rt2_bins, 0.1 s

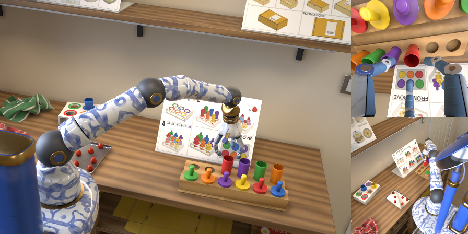R 491 -511 128, 12 -12 -99, 59 80 -3, 68, tips 0 -42 147, 37 22 146, -36 21 146. Base. Camera -799 -525 957, 86 17 -48, 23 -97 8

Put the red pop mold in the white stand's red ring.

0 127 128 124 128 128 128 135 128 130 128 126 127 128 130 127 128 128 128 128
